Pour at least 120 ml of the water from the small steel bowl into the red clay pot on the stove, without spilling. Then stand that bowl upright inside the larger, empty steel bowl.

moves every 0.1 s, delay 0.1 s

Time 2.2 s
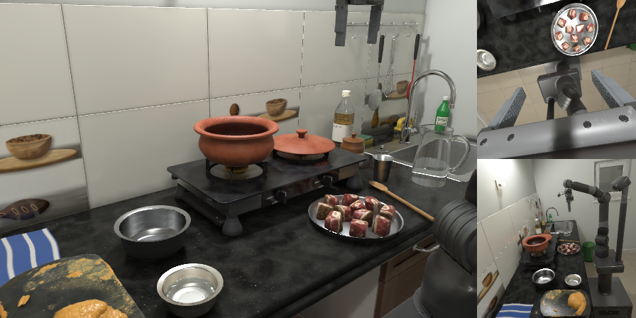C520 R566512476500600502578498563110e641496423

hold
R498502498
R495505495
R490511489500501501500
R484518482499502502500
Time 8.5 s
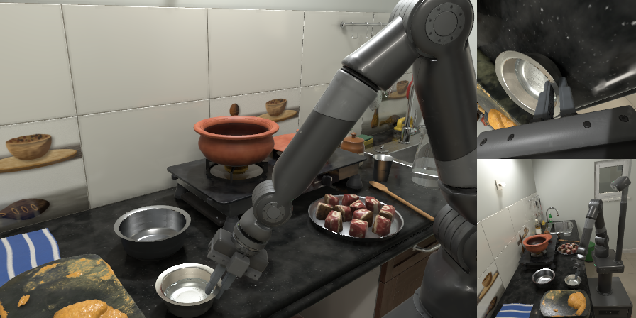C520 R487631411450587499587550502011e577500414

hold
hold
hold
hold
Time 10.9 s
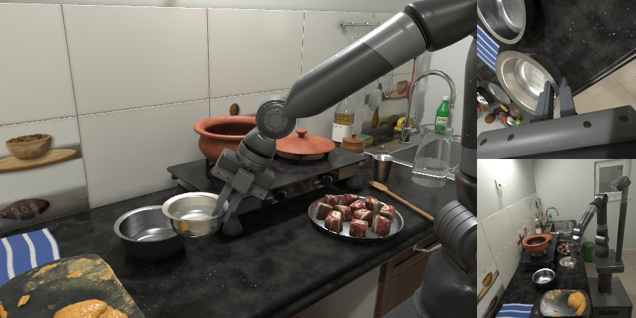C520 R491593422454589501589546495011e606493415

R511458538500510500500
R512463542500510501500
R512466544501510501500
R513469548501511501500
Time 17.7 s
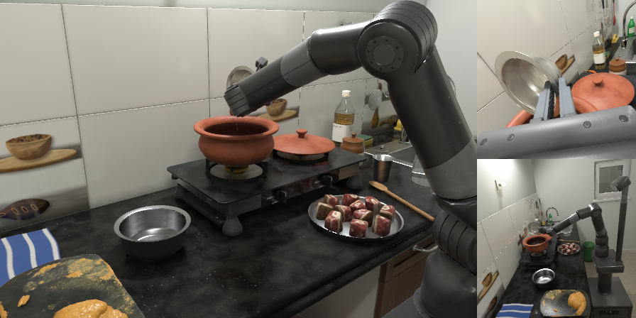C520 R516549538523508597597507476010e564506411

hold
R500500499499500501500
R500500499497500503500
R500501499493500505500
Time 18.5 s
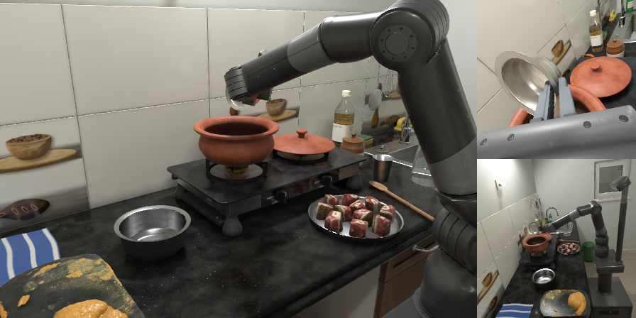C520 R515550536522528593595515473010e569503414

R485499480485501511500
R480498473484501511500
R476498468484501511500
R472499462485501511500
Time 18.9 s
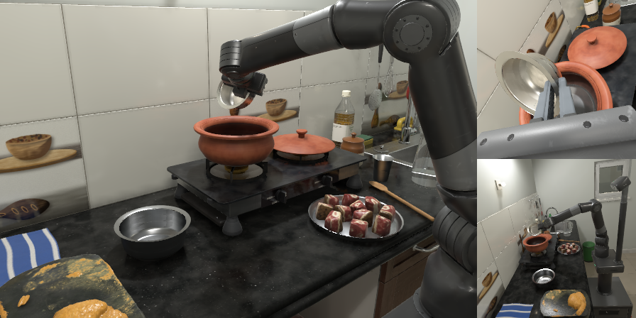C520 R507549527517551584592523467010e575501416

R469502458485501511500
R467505456485501511500
R466507455485501511500
R465511454485501511500e491504495
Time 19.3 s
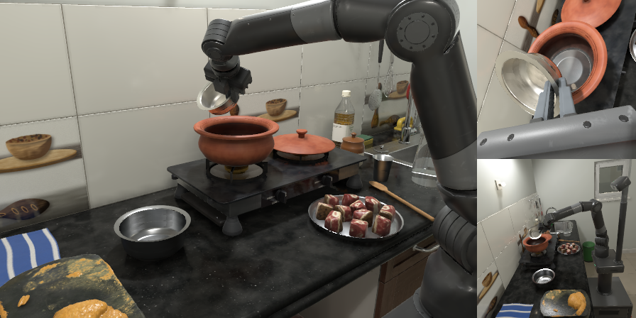C520 R494550509509570570587529460010e575501416

R465515454485501510500
R466519455485501510500
R467521457484501511500
R468525458484501511500
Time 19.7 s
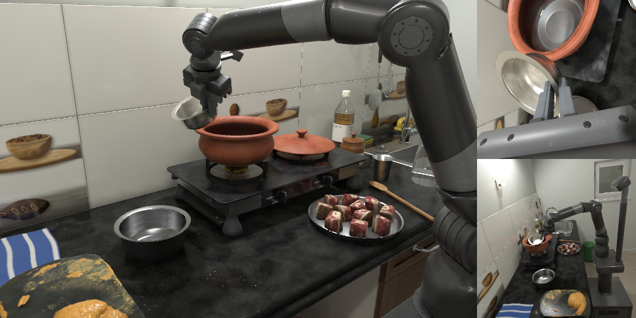C520 R480557490498585553581532452010e572502415

R469529459485501511500
R470533461485501511500
R472536464485501511500
R474539467487501510500
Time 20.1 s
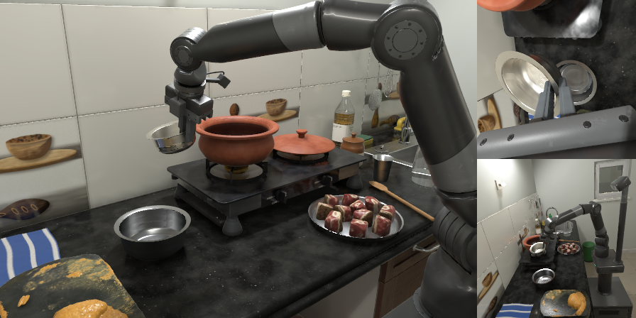C520 R467570472485593533576533443010e569504415

R477542471490501508500e488506497
R481545475493500505500e485508494
R485546480496500503500
R490543487
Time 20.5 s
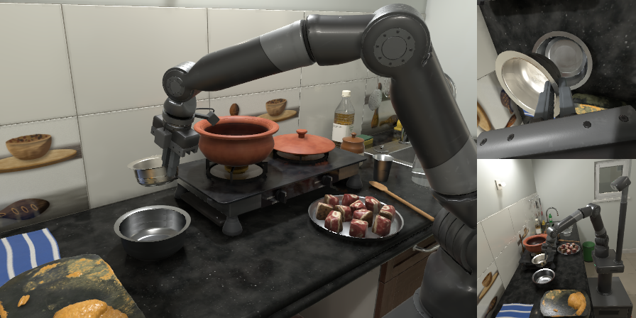C520 R458588461476595521572532438010e564506414

R494536491
R497525495
R499516498
R500507500
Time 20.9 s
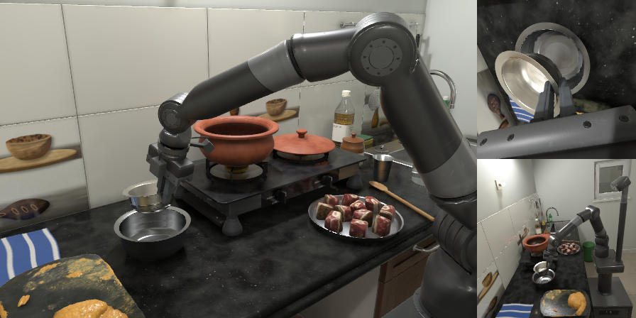C520 R455600457476595520572532438010e558510413

hold
hold
R500499501
hold
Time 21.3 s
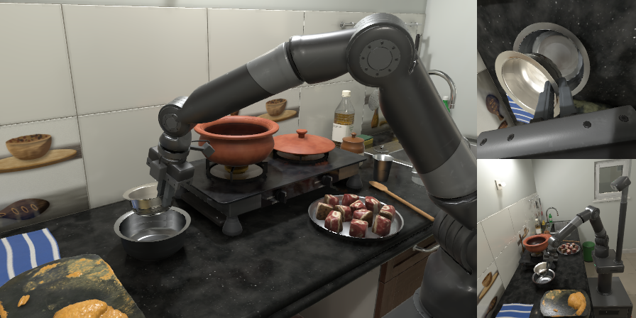C520 R455602457475595520572532438010e558510413

hold
hold
hold
hold
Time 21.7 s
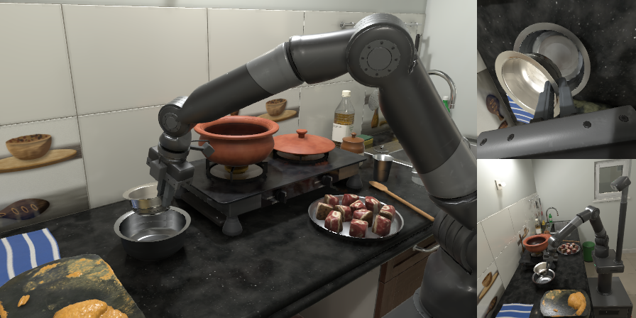C520 R455602457476595520572532438010e558510413

hold
hold
hold
hold
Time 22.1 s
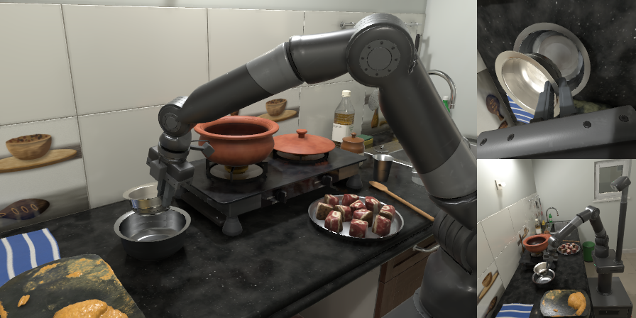C520 R455602457476595520572532438010e558510413

hold
hold
hold
hold
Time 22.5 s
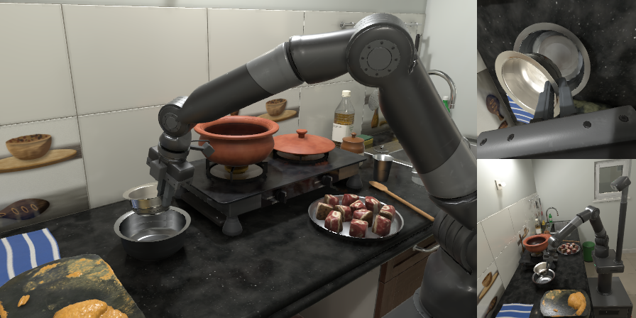C520 R455602457476595520572532438010e558510413

hold
hold
hold
hold
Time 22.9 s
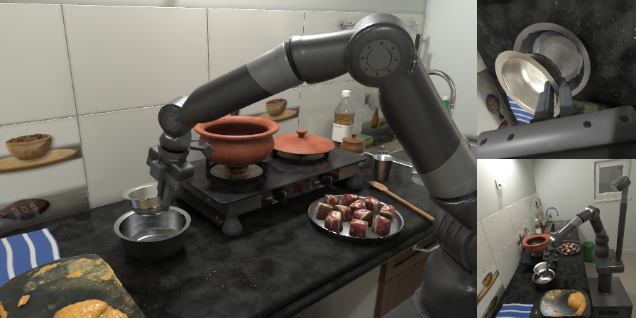C520 R455602457476595520572532438010e558510413

hold
hold
hold
hold
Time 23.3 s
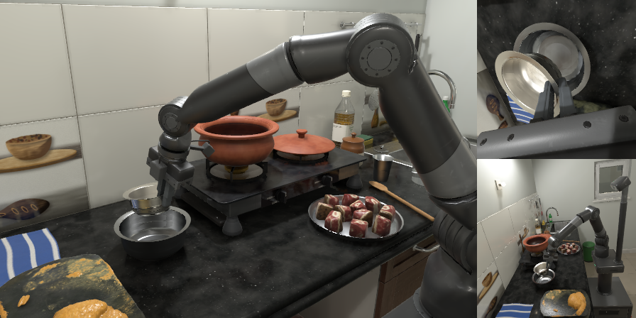C520 R455602457476595520572532438010e558510413

hold
hold
hold
hold
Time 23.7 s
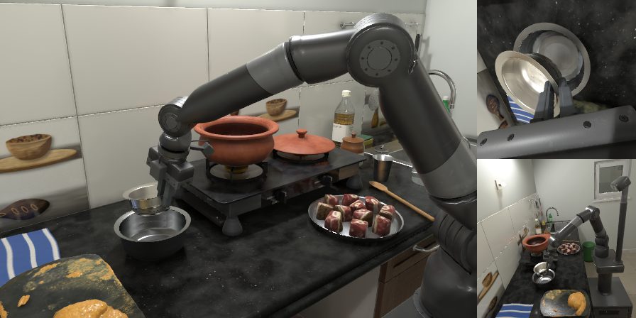C520 R455602457476595520572532438010e558510413

hold
hold
hold
R499503500
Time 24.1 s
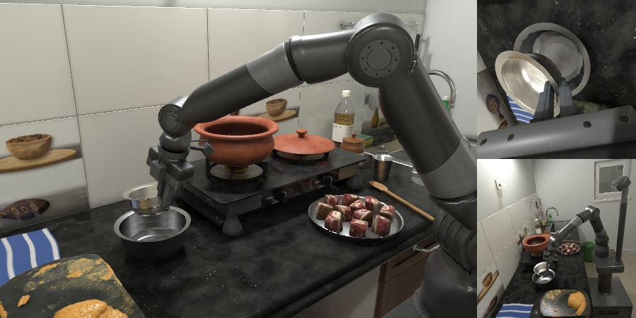C520 R455602457476595520572532438010e558510413

R499507500
R498515500
R498521501
R498528501
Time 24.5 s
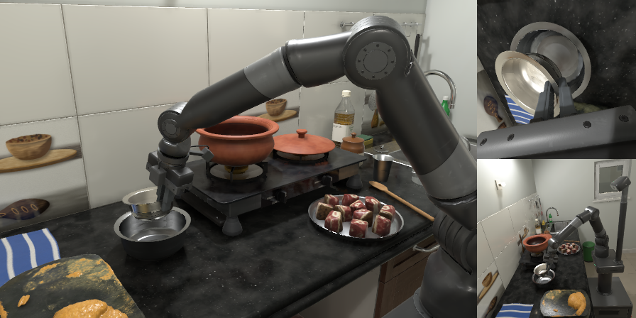C520 R455607457476595520572532438010e556511413

R498529500500500500500
R499528499
R500524500
R500518500
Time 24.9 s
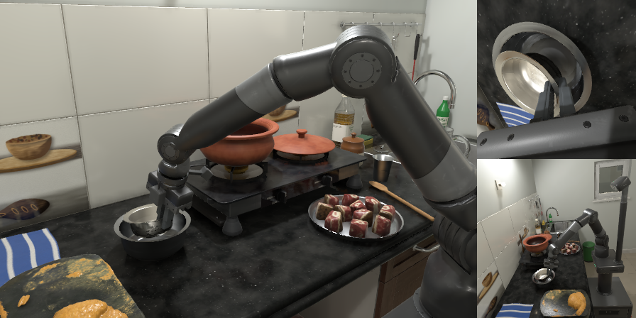C520 R454619458476595520572531438010e551515414

R500515500e493506498
R500511500e494505498
R500509500e495504499
R500507500500500500500e496503500
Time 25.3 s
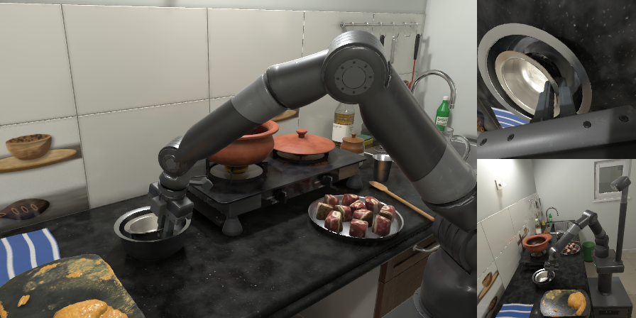C520 R454625458476595520572531438010e548517414

R500506500
R500505500
R500504500
hold
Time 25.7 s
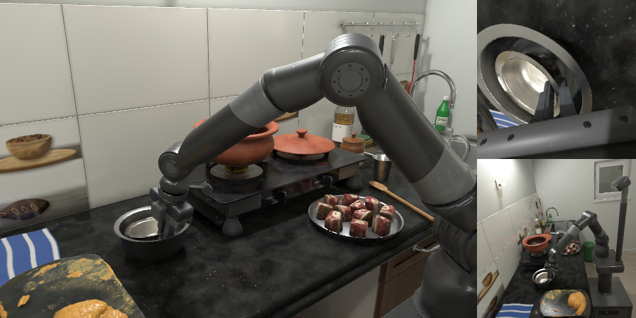C520 R454628458476595520572531438010e547518414

hold
R501501500499500499510
R501501500499500499506
hold
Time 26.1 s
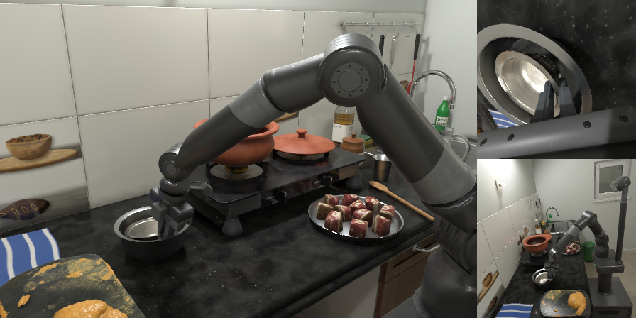C520 R454628458476595520572531438010e547518414

R500500500500500500500
hold
R501495499
R502491498
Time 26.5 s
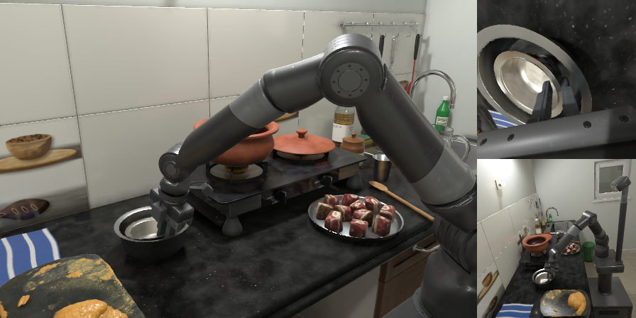C520 R454628458476595520572531438016e547518414

R503485497
R505481496
R506476495
R508472494500500500519
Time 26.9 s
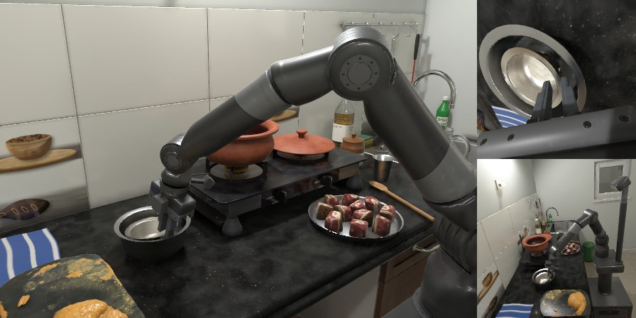C520 R455623456476595520572531438016e550516413

R509470494502500502500
R509470493505500505540
R511470491508499508540
R512469489509498511540
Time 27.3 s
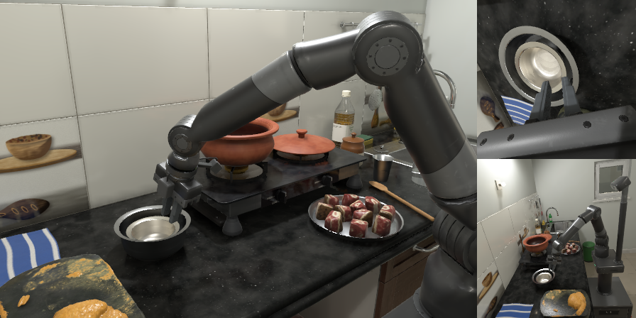C520 R459609453471593524570538440024e559509410

R513472488508499510540e534483481
R514477489507499508540
R511484491505499504540
R508490495502500502540
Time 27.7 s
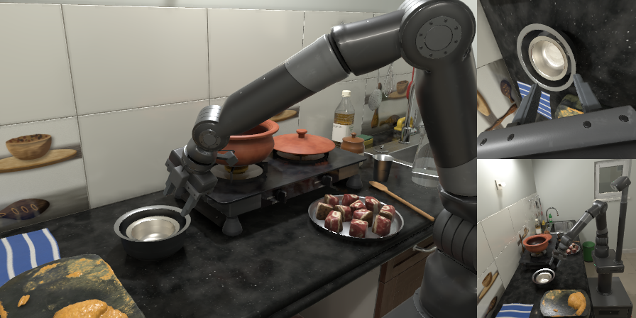C520 R465598449459585533565553446060e573502404

R504496497501501500540
R502498499500500500536
hold
R500500500500500500500
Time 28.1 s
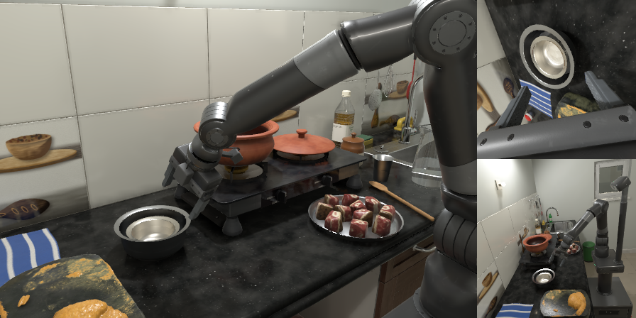C520 R466596447458584534565554447096e577501403

hold
hold
hold
hold
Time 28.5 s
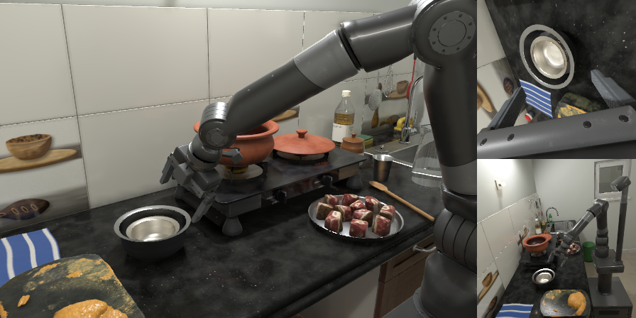C520 R466596447458584534565554447110e577501403

hold
hold
hold
hold
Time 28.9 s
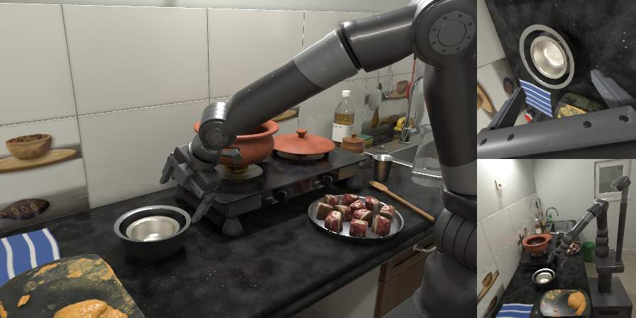C520 R466596447458584534565554447110e577501403

hold
hold
hold
hold
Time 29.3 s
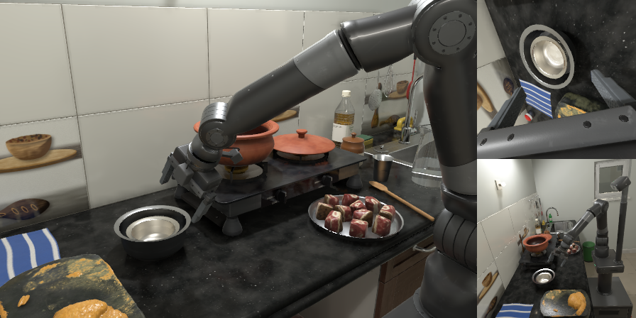C520 R466597447458584534565554447110e577501403

hold
hold
hold
hold
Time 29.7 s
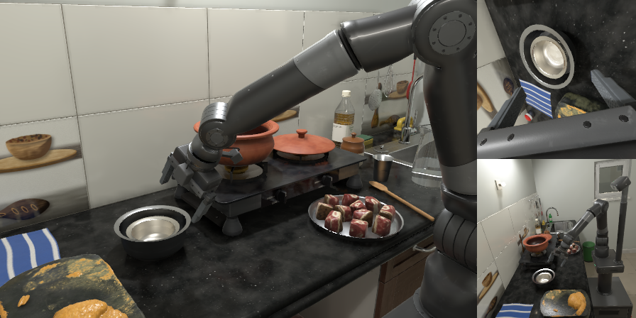C520 R466597447458584534565554447110e577501403

done
